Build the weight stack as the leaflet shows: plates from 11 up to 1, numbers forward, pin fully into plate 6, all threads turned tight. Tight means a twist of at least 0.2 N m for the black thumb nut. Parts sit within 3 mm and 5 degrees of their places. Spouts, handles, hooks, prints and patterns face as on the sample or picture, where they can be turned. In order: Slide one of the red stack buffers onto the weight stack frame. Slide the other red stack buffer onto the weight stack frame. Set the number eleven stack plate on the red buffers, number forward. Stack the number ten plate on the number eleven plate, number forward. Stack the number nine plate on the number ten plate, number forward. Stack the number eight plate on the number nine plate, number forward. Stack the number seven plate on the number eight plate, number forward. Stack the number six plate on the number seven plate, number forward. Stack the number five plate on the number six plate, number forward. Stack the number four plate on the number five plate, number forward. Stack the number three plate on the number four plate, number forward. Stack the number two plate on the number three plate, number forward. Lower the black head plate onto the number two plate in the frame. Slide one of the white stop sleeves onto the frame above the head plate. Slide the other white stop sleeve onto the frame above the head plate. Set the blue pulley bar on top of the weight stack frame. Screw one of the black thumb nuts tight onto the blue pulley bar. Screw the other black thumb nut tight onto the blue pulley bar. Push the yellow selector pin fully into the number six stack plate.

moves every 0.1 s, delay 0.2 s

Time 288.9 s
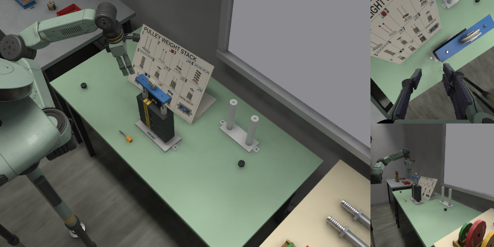C555 R431768507515599505532500405048e335739496

R458536528498452502500e472516488
R457540527498451502500e474511485
R458541527498451502500
R460540525498452501500
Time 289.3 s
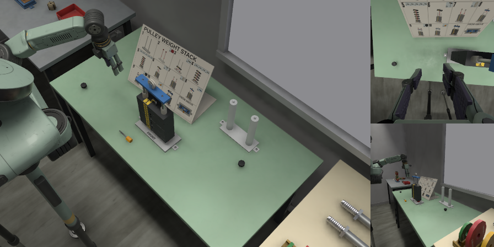C555 R413783520506599509586499448048e323744490

R459541526498451500500
R462539525498453500500
R462539526498452500500
R463539526498452499500
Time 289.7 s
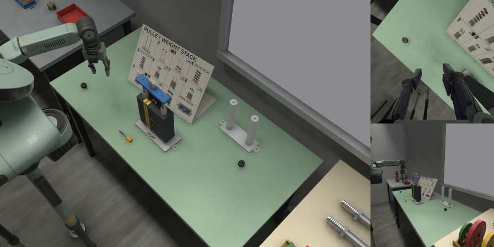C555 R396800530499600508599500516048e316746484

R463538527499451498500
R464537527499451498500
R467536525499453498500
R469537525499455498500e495518502
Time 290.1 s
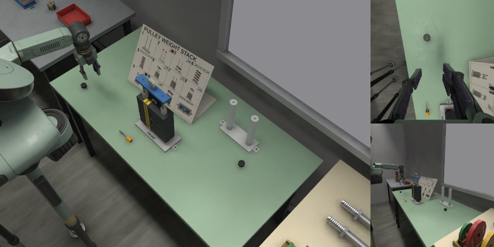C555 R380816541497600503565500576048e312750482

R472537523500459498500e495519502
R478534517500468499500e497517503
R486526511501480500500e498512502
R493520506501489500500e498510501
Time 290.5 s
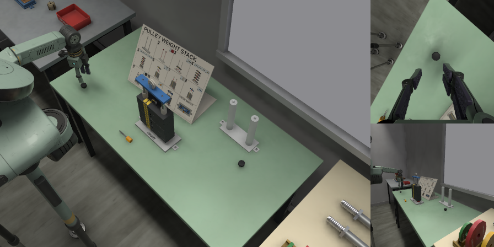C555 R367832551500600499509501600048e311757483

R498512503501495500500
R500505501
R500501500
hold
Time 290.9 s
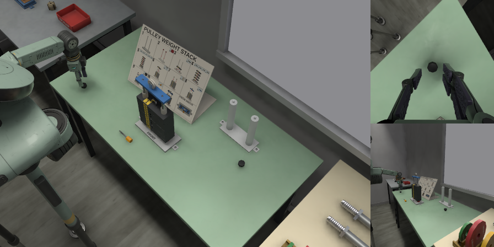C555 R364839554500600500493500600048e310760484

hold
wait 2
R501498500
R501497500
hold
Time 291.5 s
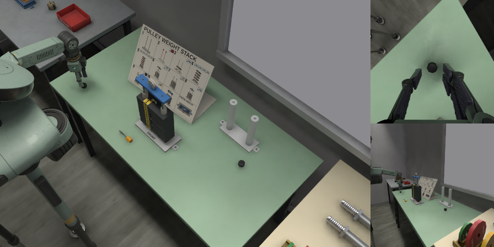C555 R364839553500600500494500600048e310760483

hold
R500502500
R500510500500498500500
R500519500499497499500
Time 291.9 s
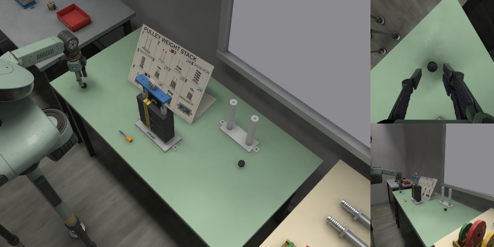C555 R365839553500600500494500600048e310760483

R500523500
R499520500500499500500
R500513500
R500506500
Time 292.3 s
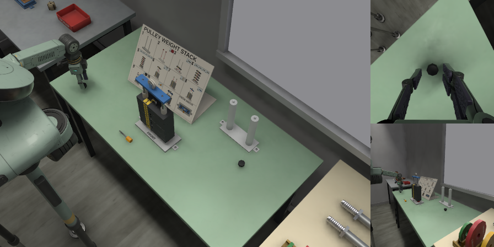C555 R365846553501600499491501600048e310764485

hold
hold
R499500500500500500460
R500500500500500500460
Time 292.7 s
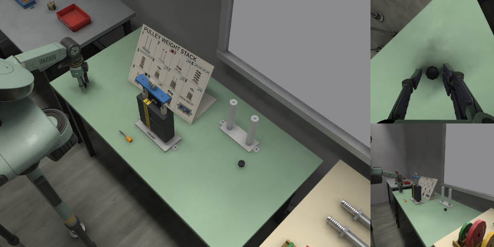C555 R365849553500600500491500600048e310764485

R500500500500500500460
R500500500500500500460
hold
hold
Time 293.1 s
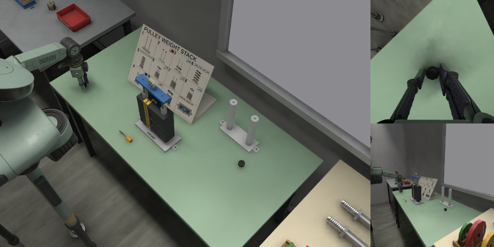C555 R365849553500600500491500600029e310764485

hold
hold
hold
hold
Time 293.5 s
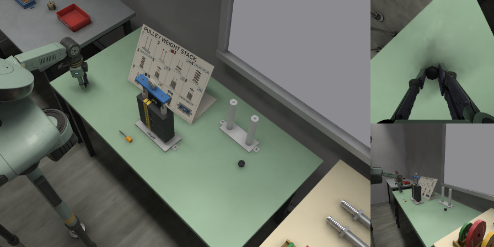C555 R364849553500600500491500600028e310764485

hold
hold
R500490500
R501479500
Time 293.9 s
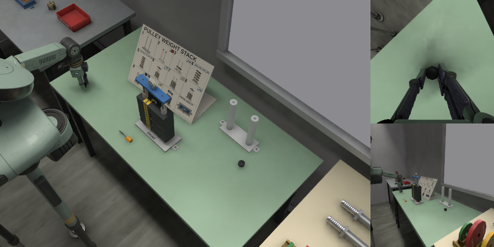C555 R364849553500600500491500600027e310764485

R505467496500501500500
R512461492500502500500
R523457485500505500500
R533456478500507500500
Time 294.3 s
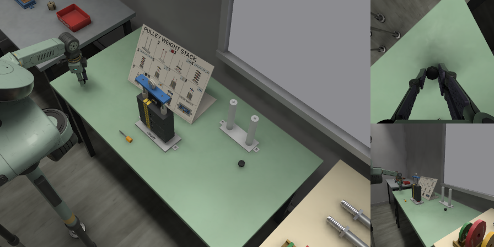C555 R367836552500600500492500600027e310758483

R540457473500508500500e509478501
R543459472499508500500
R544460472499508500500e513486507
R544461473499507500500e513495511
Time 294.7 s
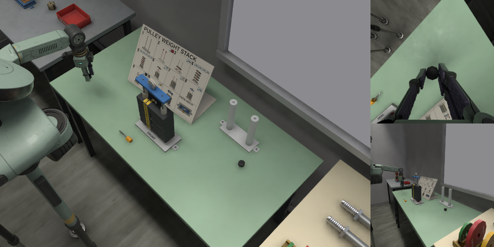C555 R382818542500600501503499600027e314748483

R544461474499507499500e517494513
R544461475499507499500e521485512
R544461475499506500500e524491517
R544461475499506500500e527495520
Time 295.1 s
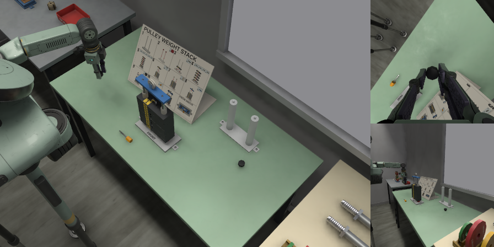C555 R400802531500600500513500599027e321743487

R545462475499507500500e530494520
R545461474500508500500e534492519
R545460473500509500500e537492519
R543461473499511500500
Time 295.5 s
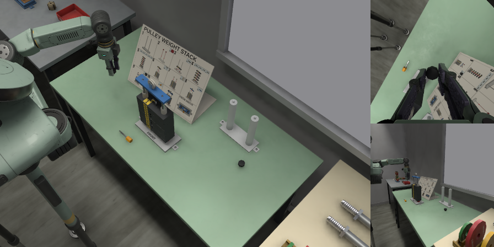C555 R419785520500600500523500597027e334740495

R541461472499515499500
R540462470500519499500
R537464469500522500500
R534467469500523500500e539488504
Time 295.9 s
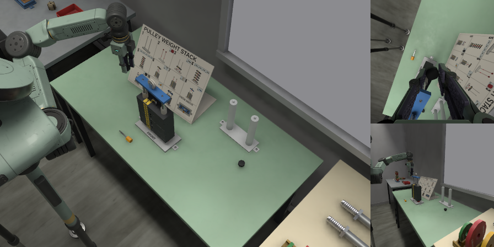C555 R436769508500600500543500590027e350733500

R528476473500522500500
R523487478500519499500
R515498486500513499500
R508507492500506500500
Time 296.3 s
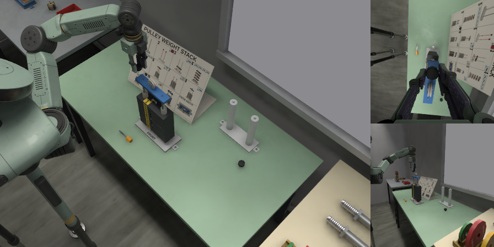C555 R449758497500600500569500573027e364729501

R502507497499502500500
hold
R500500501
hold
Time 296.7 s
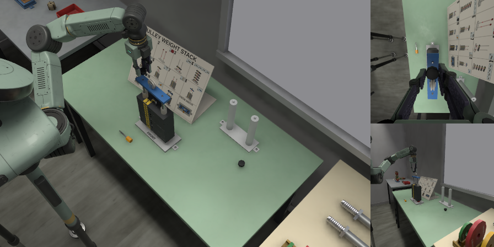C555 R451760494500600499573500569027e366730502

hold
hold
R498508502
R496516504
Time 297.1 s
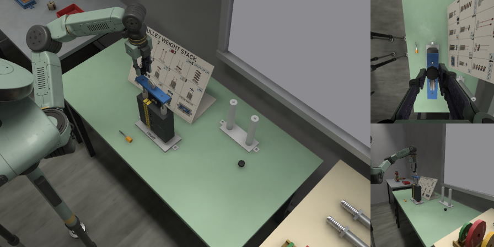C555 R451760495500600499573500569027e366730502

R496519504
R498515502
R499511501
R500509501
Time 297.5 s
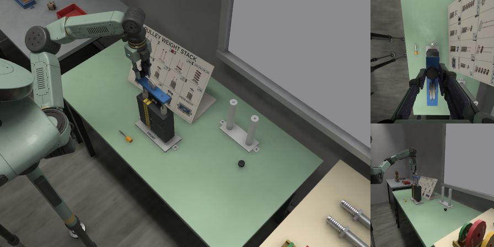C555 R450767496500600499573500569027e364733503

R500507501
R500505500500504500500
R500503500501524500500e504514508
R500502500500545500500
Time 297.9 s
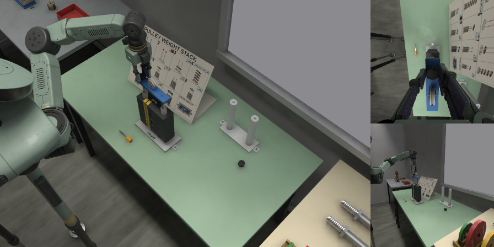C555 R449770496500600499576501565027e363734504

R500502500500557500500e508522512
R499502500500559499500e504513507
R499502500500560499500e500504502
R499502500500560499500e498499499
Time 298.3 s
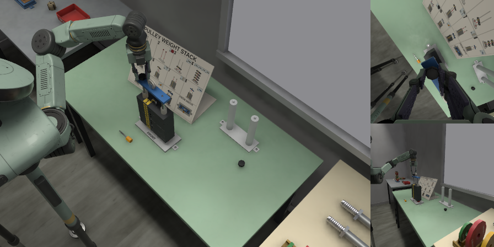C555 R449770496500600499600500501027e366741508

R499502500500560499500e500503501
R499502501500561499500e499503501
R500502501500560500500e499502501
R500502501500559500500e499503501
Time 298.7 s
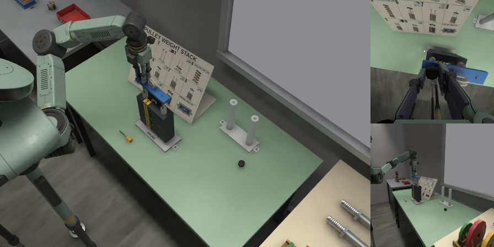C555 R449770496499600500558501418027e366741508

R500502501499560500500e498501500
R500502501500561500500e497499499
R500502501500562500500e498501500
R500502501499561500500e499502501
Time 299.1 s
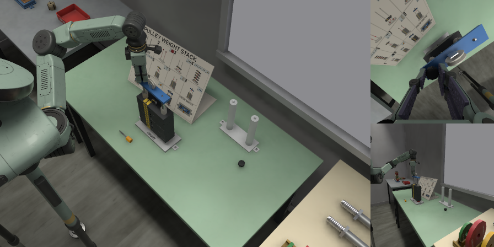C555 R449770496500600501488501401027e366741508

R500502501500559500500e500502501
R500502501500560500500e501504502
R500502501500561500500e500501500
R500502501500561500500e499498499
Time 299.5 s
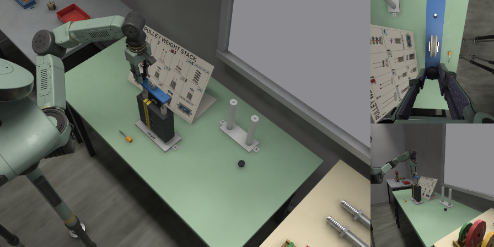C555 R449770496500600501417501444027e366742508

R500502501500561500500e500500500
R500502500500561500500e501500500
R501502500500560500500e500498499
R500502500500561500500e502503501
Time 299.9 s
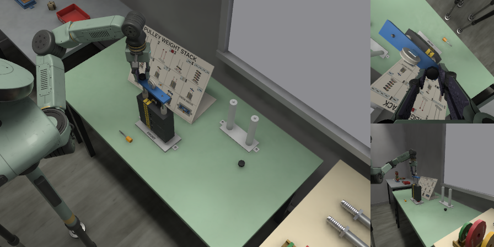C555 R449770496501600500404501527027e366742508

R500502500500561500500e502502501
R500501500500557500500e504508504
R500500500501536500500
R500499500500515500500
